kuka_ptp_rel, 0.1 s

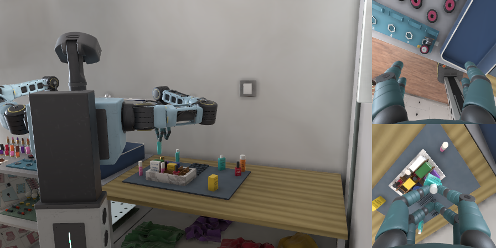R joints 82 66 -72 114 91 -101 23, 432 -275 198, 1 1 -100, 91 41 1, 9, tips 19 -13 130, 19 12 131, -19 6 128, -19 -6 128. L joints 110 53 -99 89 -78 98 -54, 508 285 254, 0 0 -100, 0 -100 0, 112, tips 19 66 131, 19 -66 131, -19 -66 131, -19 66 131. Torso joints 661. Base. Camera -1180 -402 599, 98 1 -20, 0 -100 -2

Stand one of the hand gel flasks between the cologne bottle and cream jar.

R: PTP_REL {A1 -1.01, A2 2.57, A3 -0.01, A4 0.88, A5 -0.26, A6 1.15, A7 2.67}
R: GRIP(0.0)
L: PTP_REL {A1 -0.02, A2 -0.06, A3 -0.01, A4 -0.09, A5 0.00, A6 -0.01, A7 -0.03}
